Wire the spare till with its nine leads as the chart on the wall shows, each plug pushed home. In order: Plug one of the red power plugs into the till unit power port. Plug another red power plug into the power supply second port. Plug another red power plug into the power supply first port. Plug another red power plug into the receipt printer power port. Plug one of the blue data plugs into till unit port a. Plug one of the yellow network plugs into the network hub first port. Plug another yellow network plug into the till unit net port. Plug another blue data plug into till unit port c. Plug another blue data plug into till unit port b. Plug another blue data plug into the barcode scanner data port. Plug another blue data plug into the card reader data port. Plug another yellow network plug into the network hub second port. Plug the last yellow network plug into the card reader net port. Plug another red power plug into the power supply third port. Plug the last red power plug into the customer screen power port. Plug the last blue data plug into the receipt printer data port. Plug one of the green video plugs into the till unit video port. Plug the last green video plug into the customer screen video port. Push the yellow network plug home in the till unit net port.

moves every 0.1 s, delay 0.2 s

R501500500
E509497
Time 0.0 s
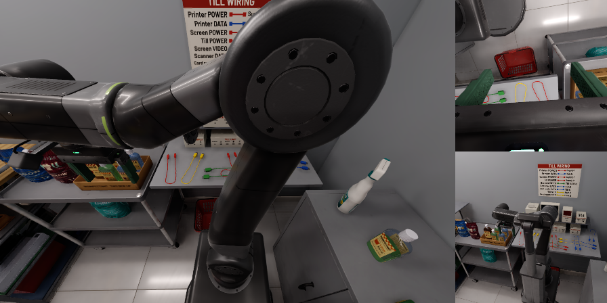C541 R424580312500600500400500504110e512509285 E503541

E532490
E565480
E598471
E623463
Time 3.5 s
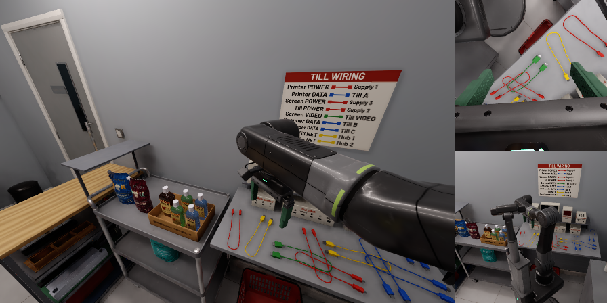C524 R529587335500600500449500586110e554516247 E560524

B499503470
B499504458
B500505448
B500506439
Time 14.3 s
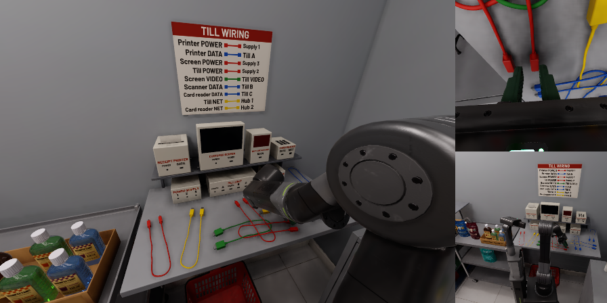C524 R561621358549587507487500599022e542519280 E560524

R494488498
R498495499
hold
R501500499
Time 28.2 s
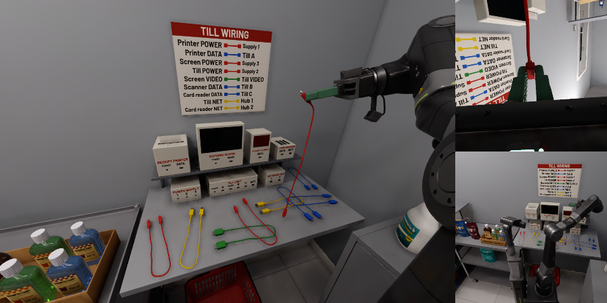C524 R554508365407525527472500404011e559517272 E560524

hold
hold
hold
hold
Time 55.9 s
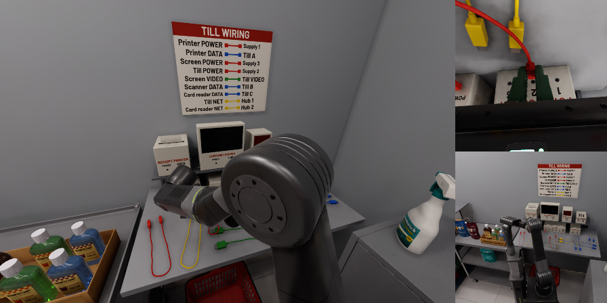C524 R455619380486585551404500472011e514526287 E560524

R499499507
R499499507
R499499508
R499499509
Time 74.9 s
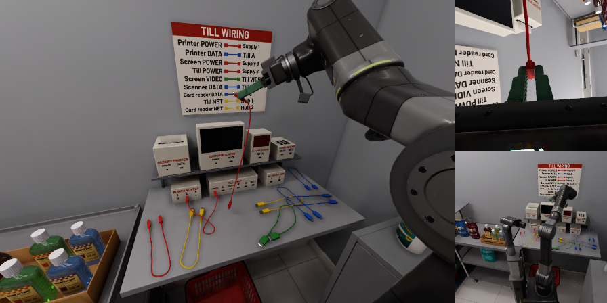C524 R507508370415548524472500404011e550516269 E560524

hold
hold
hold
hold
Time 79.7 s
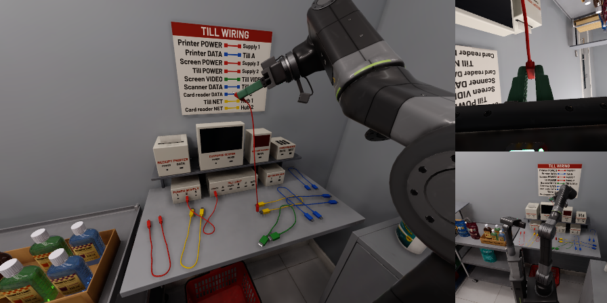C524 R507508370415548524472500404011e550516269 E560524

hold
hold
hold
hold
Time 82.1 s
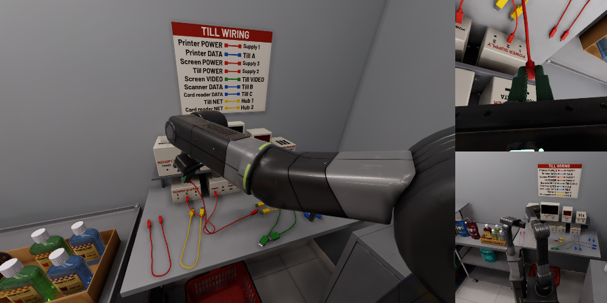C524 R462577358461586533436500423011e541516265 E560524

R479546513500528501500
R481548521501525501500
R484548526501520501500
R489542527500512501500
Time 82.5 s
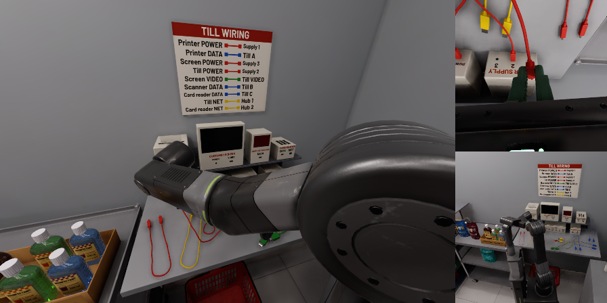C524 R452597362478586546410500457011e529519271 E560524

R493534524500505500500
R496526520
R497519515
R499510508
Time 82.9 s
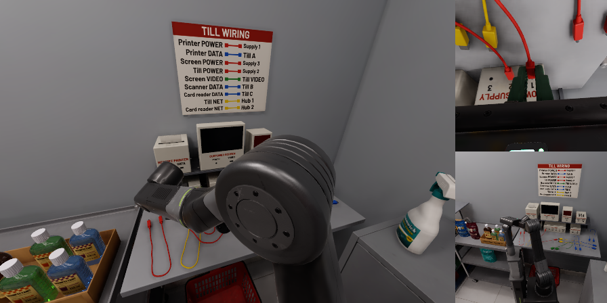C524 R446616374486586549404501471011e512527285 E560524

hold
hold
hold
R502499500
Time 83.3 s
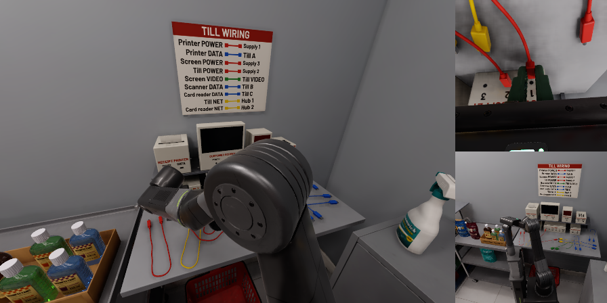C524 R445619376486586549404501471011e510528287 E560524

hold
R503499501
hold
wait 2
R500498503
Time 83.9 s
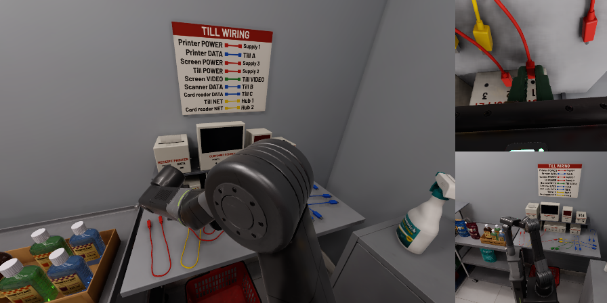C524 R446619377486586549404501471011e510528287 E560524

R499498506
R498499507
R498499507
R499499507
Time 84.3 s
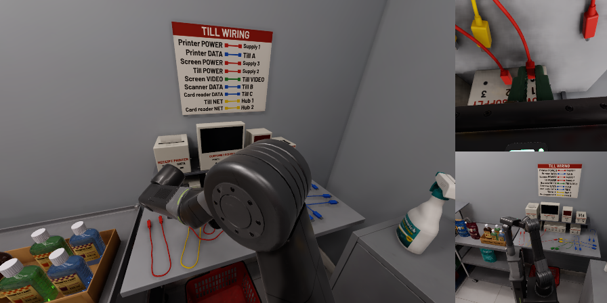C524 R445618378486586549404501471011e509529288 E560524

R499498508
R498498509501500501500
R498499510
hold
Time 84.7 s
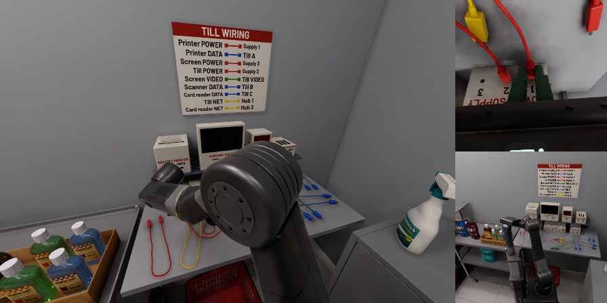C524 R444618381486587548404501471011e508530290 E560524

hold
R500499503
R501499501
hold
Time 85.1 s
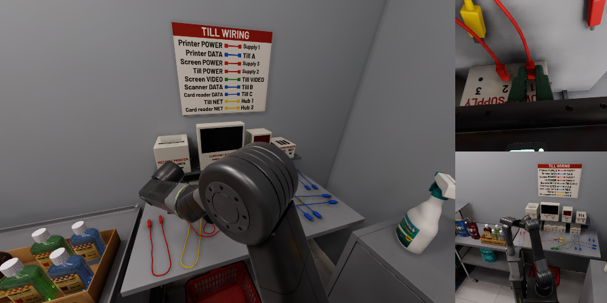C524 R444619382486587548404501472011e507531291 E560524

hold
R501499500500500500500
hold
hold
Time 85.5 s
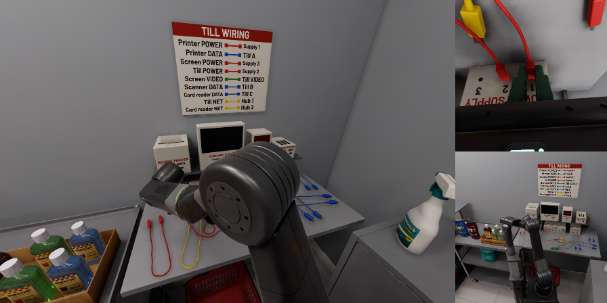C524 R444619382486586548404500471011e508530290 E560524

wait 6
R501499499500500500511
hold
hold
hold
hold
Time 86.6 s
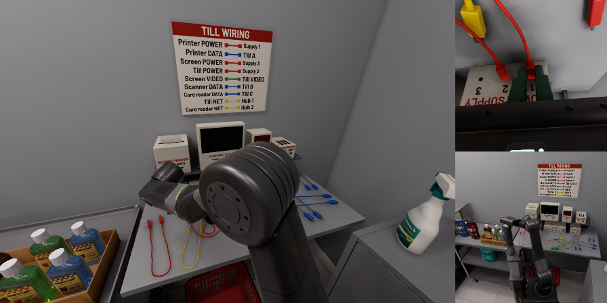C524 R444618381486587548404501472021e507530290 E560524

hold
R503495496501501501500
R506487486501503501500
R510478478500508500500
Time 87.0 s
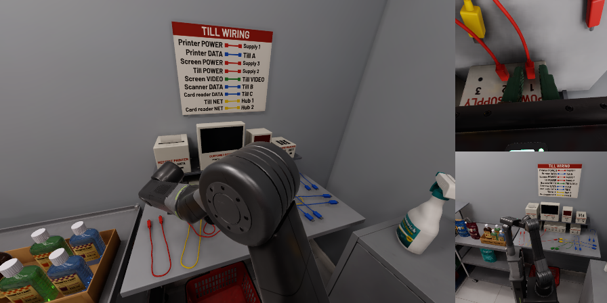C524 R444618381486586549404500472022e508530289 E560524

R515473475500518500500
R521474478500525500500
R526478485500528500500
R529484491500529500500
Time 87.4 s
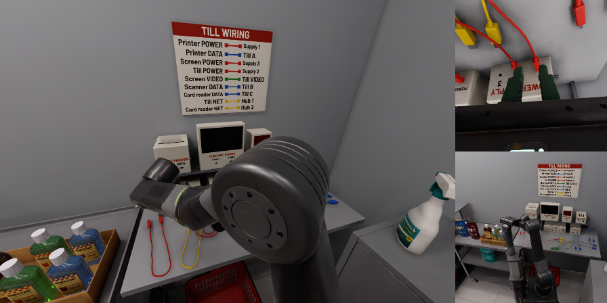C524 R450607371498586551400500496022e513525281 E560524

R530488493500529500500
R530491494499529500500
R530493495499529500500
R530495495500529500500
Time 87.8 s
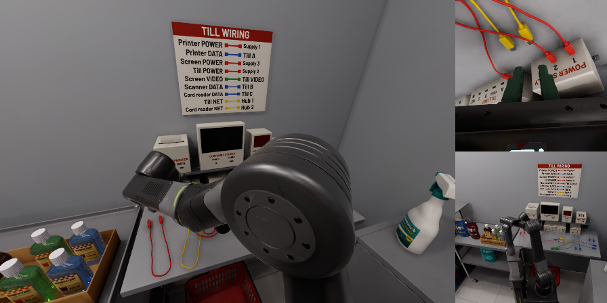C524 R463602368520586547408500539022e515524280 E560524

R530496495500529500500
R530496495500529500500
R530496495499528500500
R532497495499528500500
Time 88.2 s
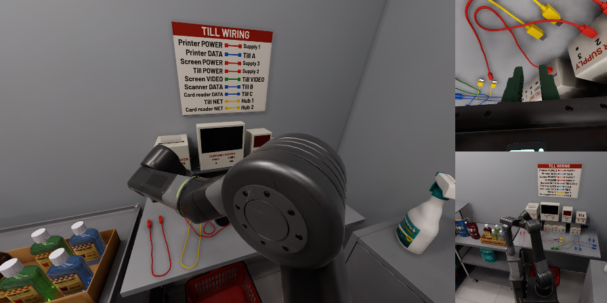C524 R474600366535586536430499571022e515525282 E560524

R533498495500529500500
R534498496500528499500
R535500497500526499500
R534503497500523500500
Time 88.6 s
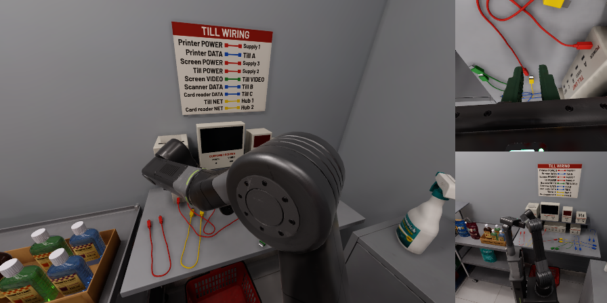C524 R490599364548587514472500596022e517525286 E560524

R529506498500518500500
R520507498500511500500
R509504499500505500500
hold
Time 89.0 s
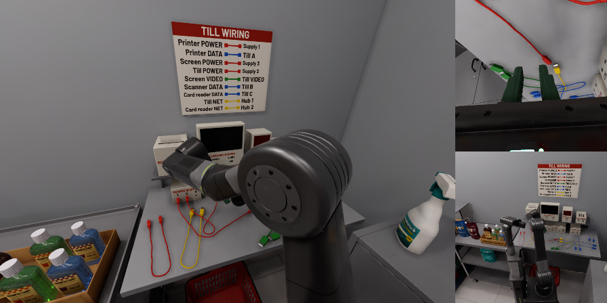C524 R501601363550587501498500600022e519525288 E560524

R501499500
hold
R505503501500497500500
R513510505500492500500
R522516508500486500500
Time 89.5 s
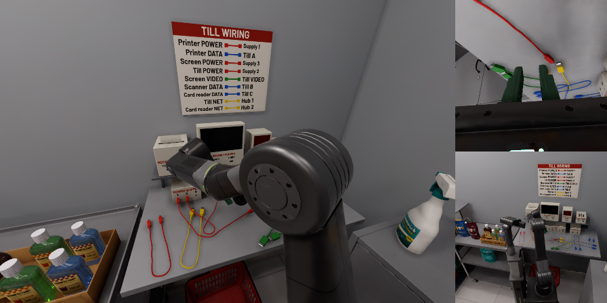C524 R502602363550587500500500600022e520525289 E560524

R528519510500480500500
R531521511500475500500
R531522511500474501500
R528523511500476501500
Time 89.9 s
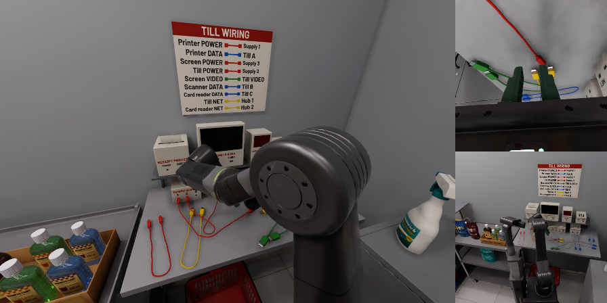C524 R512609367549586512475500597022e526523286 E560524

R524524511500480500500
R519523509501487500500
R513519506501494500500
R508512503
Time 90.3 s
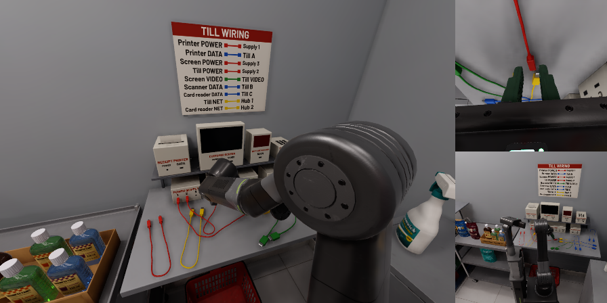C524 R523620373542587527445501584022e530522286 E560524

R503505501
hold
hold
hold
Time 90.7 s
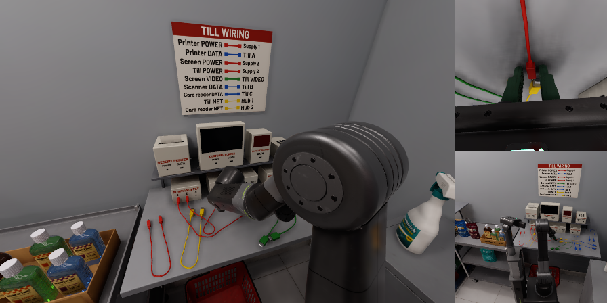C524 R526625374541587529443500582022e530522287 E560524

hold
hold
R500500499
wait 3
R501500499500500500478
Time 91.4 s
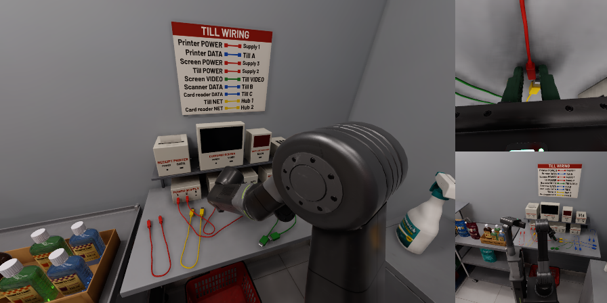C524 R525625374541587529443500582022e530522287 E560524

hold
R501499500
hold
hold
hold
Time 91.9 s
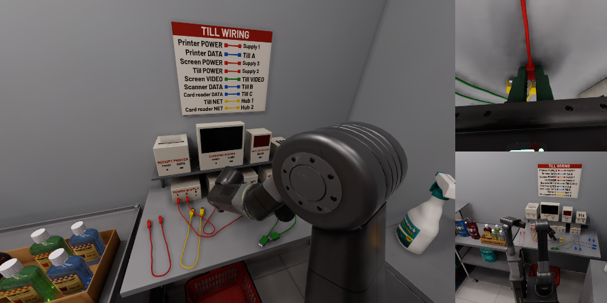C524 R525625374541587529443500582011e530522287 E560524

R500493499500499500500
R498480499500498500500
R494467499500495500500
R487456500500490500500
R481450500500486500500
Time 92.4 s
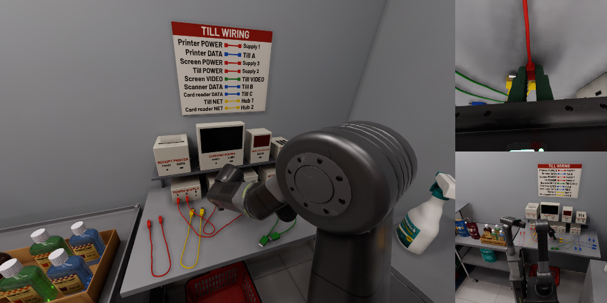C524 R525621374541586529441500581011e531521285 E560524

R477449500500483500500
R473451500500481500500
R468454500500480500500
R462461500500479500500
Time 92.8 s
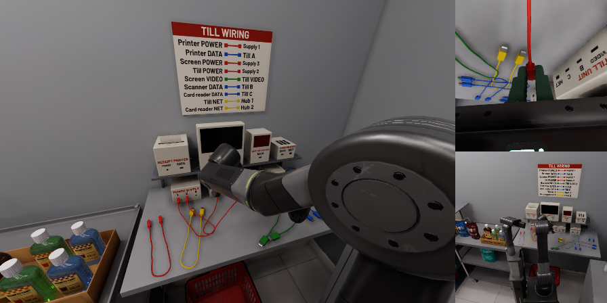C524 R515597374533586538424500565011e537518274 E560524

R455471499500478501500
R450483499500477501500
R446494499500477500500
R445501500501478500500
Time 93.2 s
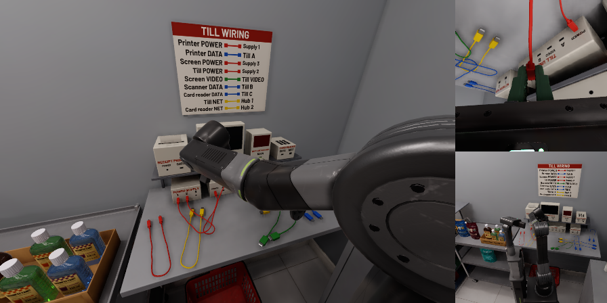C524 R496582374518587547407500536011e535518271 E560524

R444503500500478501500
R444502499500479501500
R444500500500480501500
R446498501500482501500
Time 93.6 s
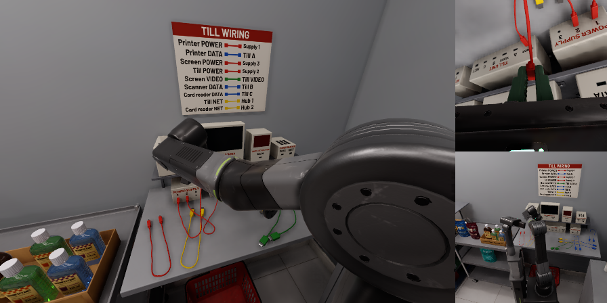C524 R472582374502586550400501503011e528520275 E560524

R449496501500485501500
R456495502500488501500
R466495503500491501500
R479497502501495501500
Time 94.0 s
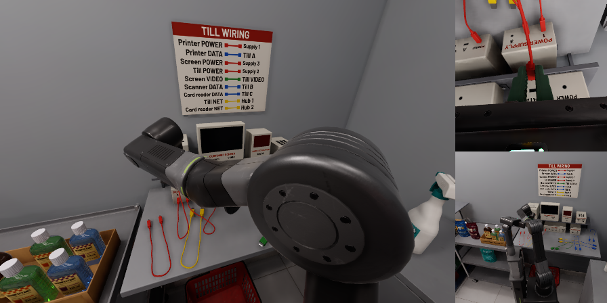C524 R450581374491587549402501480011e520522279 E560524

R492498501
hold
hold
hold
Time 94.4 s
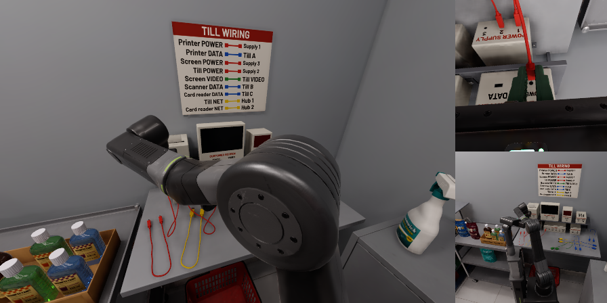C524 R440580374486586549404500472011e514525281 E560524

hold
hold
R503499500
hold
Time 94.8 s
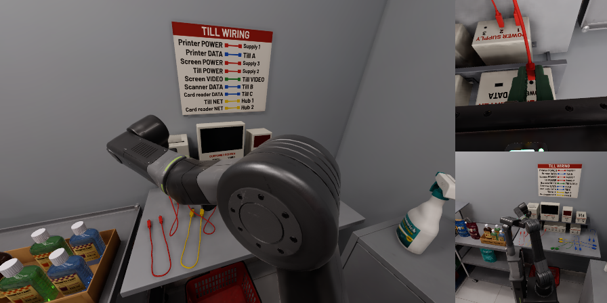C524 R440580375485586549404500472011e514525281 E560524

hold
hold
hold
hold
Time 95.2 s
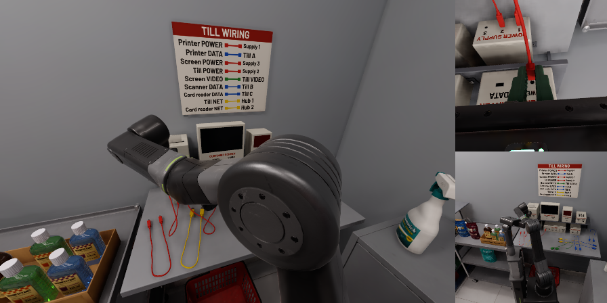C524 R440580375486586549404500472011e514525281 E560524

R501500503
R500500506
R500500507
R500500507
R499500507
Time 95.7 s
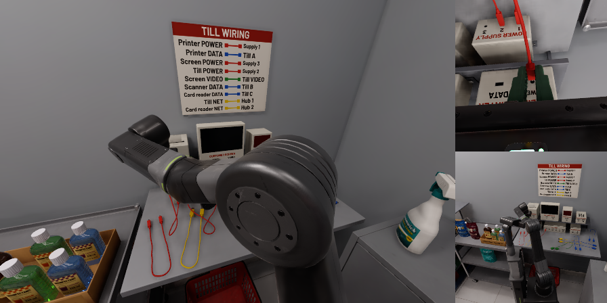C524 R440580376486586549404500472011e513526283 E560524

R499499508500500500500
R499499509
R499500510
R499500509
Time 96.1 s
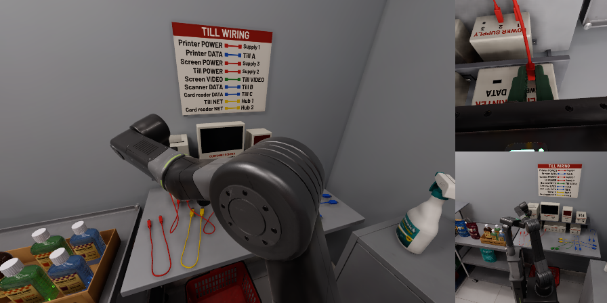C524 R439580379486587548404500472011e511527285 E560524

hold
R500500503
R501500502
R501500501
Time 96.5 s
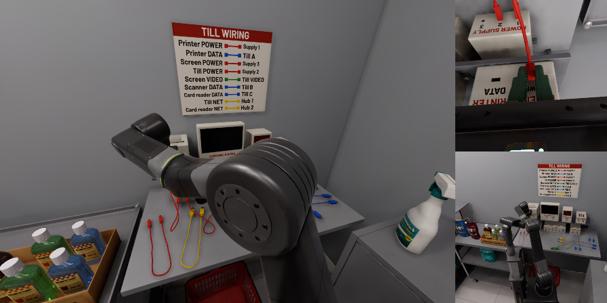C524 R438580380486587548404500472011e510528286 E560524

hold
hold
R501499500500500500500
hold
hold
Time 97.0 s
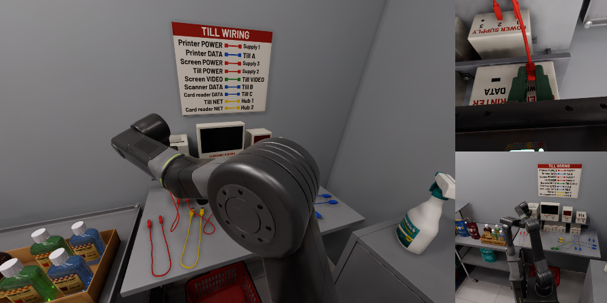C524 R439580380486587548404500472011e511527285 E560524

hold
R502499499
hold
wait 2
R501499499500500500516
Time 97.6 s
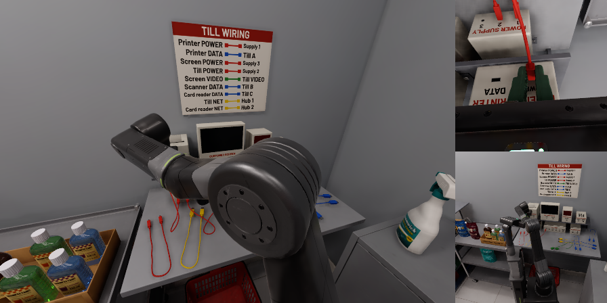C524 R439580379486586548404500471011e511527285 E560524

hold
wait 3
R502499500
R503497498
R506490489500501500500
